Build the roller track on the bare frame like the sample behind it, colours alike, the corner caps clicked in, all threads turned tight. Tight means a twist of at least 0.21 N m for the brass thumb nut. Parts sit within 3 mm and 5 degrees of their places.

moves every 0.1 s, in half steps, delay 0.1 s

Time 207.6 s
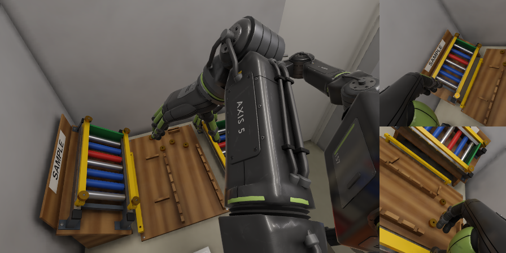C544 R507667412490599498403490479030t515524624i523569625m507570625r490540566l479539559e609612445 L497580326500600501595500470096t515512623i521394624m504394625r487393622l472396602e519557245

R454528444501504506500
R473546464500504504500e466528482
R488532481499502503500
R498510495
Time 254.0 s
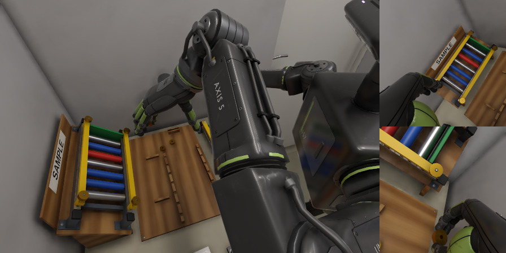C544 R444667429500600500401500483019t515531624i524564625m506565625r490540558l479540552e543621445 L486580332500600501599500486096t515512623i521394624m504394625r487393622l472396602e522557257

R524490506
hold
R502498500m499490496r499501499
hold
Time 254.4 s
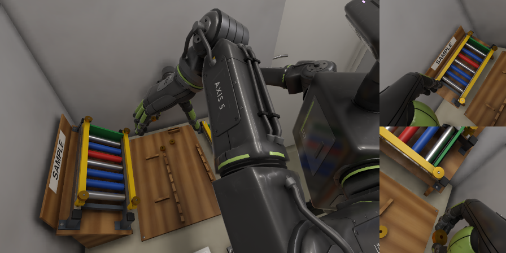C544 R449663431500600500403500474019t515531624i524564625m507565625r490541557l478541551e547620449 L486580332500600501599500486096t515512623i521394624m504394625r487393622l472396602e522557257

hold
B493501497
B481502492
B468503487
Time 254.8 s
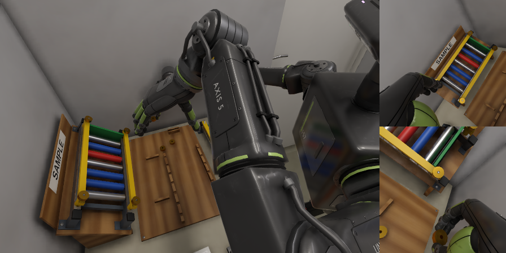C544 R449664432500600500403500475019t515531624i524564625m506565625r490542556l478541551e548620449 L486580333500600501599500486096t515512623i521394624m504394625r487393622l472396602e523557257

B456504482
B447505478
B441505476
B439506475
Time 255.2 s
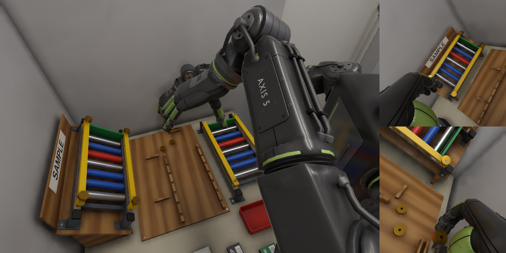C544 R473663435500600500402500480019t515531624i524564625m506565625r490542556l478541551e572620448 L505580334500600500598500481096t515512623i521394624m504394625r487393622l472396602e537557256

B440506475
B444506476
B450505479
B459504483
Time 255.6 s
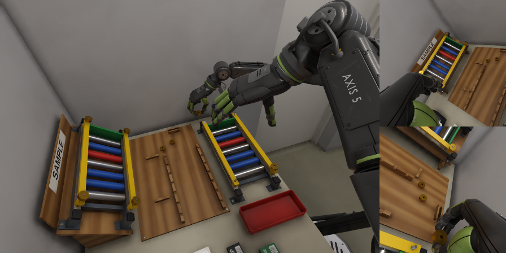C544 R506663438500600500401500487019t515531624i524564625m506565625r490542556l478541551e605620442 L531580335500600501596500474096t515512623i521394624m504394625r487393622l472396602e556557255

L497500499 B471502488
B484501494
hold
hold
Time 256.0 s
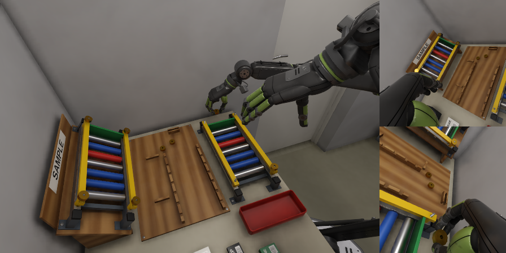C544 R524663438500600500400500491019t515531624i524564625m506565625r490542556l478541551e622620439 L544579334500600501595501470096t515512623i521394624m504394625r487393622l472396602e566557254

hold
hold
hold
hold
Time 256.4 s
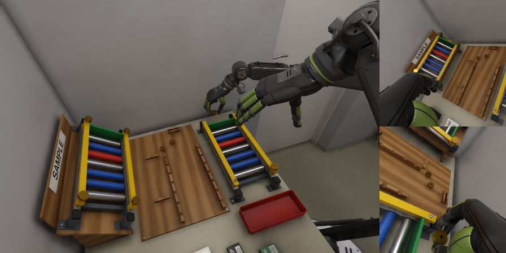C544 R522664438500600500400500491019t515531624i524564625m506565625r490542556l478541551e622620439 L542580335501600500595499470096t515512623i521394624m504394625r487393622l472396602e566557254

hold
hold
hold
hold
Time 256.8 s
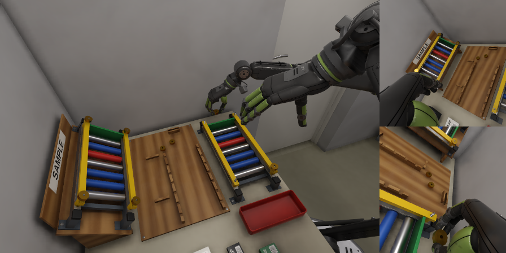C544 R523663438500600500400500491019t515531624i524564625m506565625r490542556l478541551e622620439 L544580334500600501595500470096t515512623i521394624m504394625r487393622l472396602e566557254

R526496504500476500500
R552496510500450500500
R565496515500438500500
R567498514500432500500t502519493r500501499
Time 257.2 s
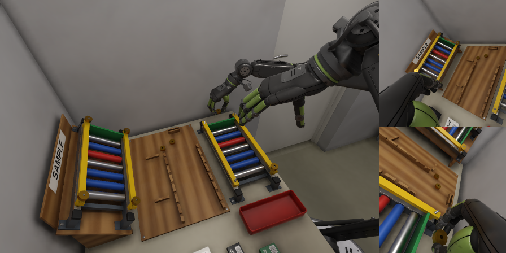C544 R526664439500600500402500479019t515531624i524564625m506565625r490542556l478541551e626620441 L543580334500600501595500470096t515512623i521394624m504394625r487393622l472396602e566557254

R567500514500430500500 L501498497
R565500513499432498500
R552512510499440498500
R535520505500452500500
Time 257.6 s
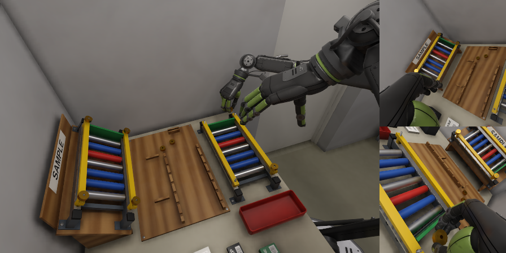C544 R542664443500600501429501430018t515531624i524564625m506565625r490543556l478541551e629620443 L543580335500600501595500470096t515512623i521394624m504394625r487393622l472396602e566557254

R517514499500472500500
hold
R504498498
hold
